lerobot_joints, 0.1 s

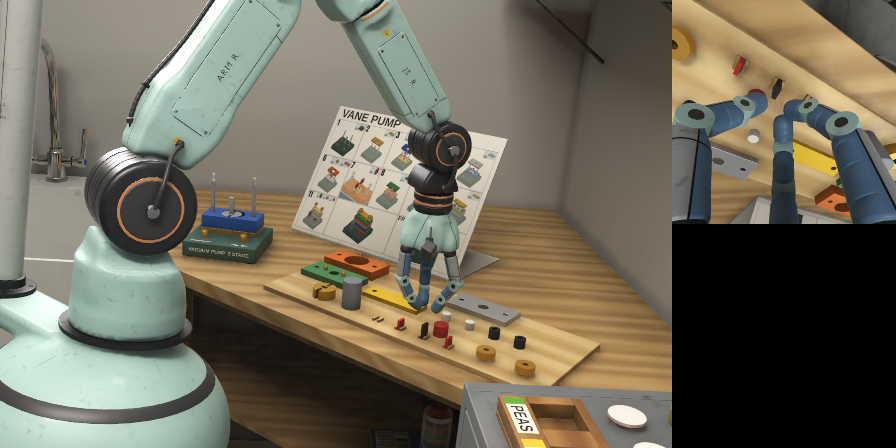R joints 26 21 116 7 35 -122, 376 -186 74, 1 0 -100, -1 100 0, 12, tips 0 -25 146, 8 4 147, -7 3 146. Torso joints 275. Base. Camera -626 -762 558, 76 57 -31, 62 -78 7
{"j1.pos": 25.7, "j2.pos": 20.6, "j3.pos": 116.5, "j4.pos": 6.5, "j5.pos": 35.5, "j6.pos": -121.5, "grip.pos": 8, "thumb_x.pos": 0.0, "thumb_y.pos": -24.6, "thumb_z.pos": 146.4, "index_x.pos": 7.7, "index_y.pos": 4.0, "index_z.pos": 147.2, "middle_x.pos": -7.3, "middle_y.pos": 3.4, "middle_z.pos": 146.5, "t1.pos": 274.6, "forward.pos": 0.0, "left.pos": 0.0, "turn_left.pos": 0.0}

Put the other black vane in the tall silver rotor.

{"j1.pos": 25.7, "j2.pos": 21.0, "j3.pos": 116.3, "j4.pos": 6.1, "j5.pos": 34.9, "j6.pos": -121.2, "grip.pos": 8, "thumb_x.pos": 0.0, "thumb_y.pos": -24.1, "thumb_z.pos": 146.7, "index_x.pos": 7.1, "index_y.pos": 3.9, "index_z.pos": 146.9, "middle_x.pos": -6.7, "middle_y.pos": 3.7, "middle_z.pos": 146.3, "t1.pos": 274.6, "forward.pos": 0.1, "left.pos": 0.0, "turn_left.pos": 0.0}
